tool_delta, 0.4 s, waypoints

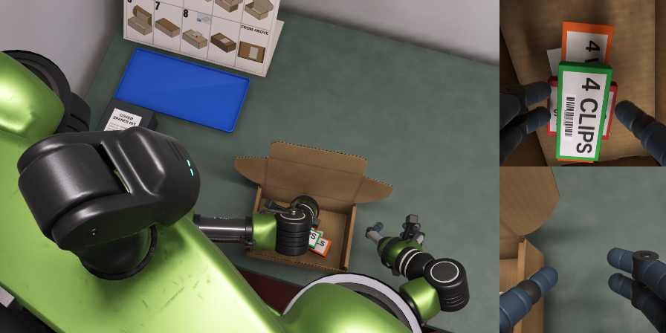R 318 1216 310, 11 79 61, 98 1 -19, 40, tips 0 -29 145, 12 28 147, -12 28 147. L 113 1305 332, 0 100 0, 45 1 89, 51, tips 0 35 145, 12 -33 146, -12 -33 146. Base. Camera 2218, 0 94 35, 100 0 0

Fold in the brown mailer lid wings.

R500500500499500501499t500500500i500500500m500500500 L500500478499500499503t500501500i500498500m500498500 B500500500
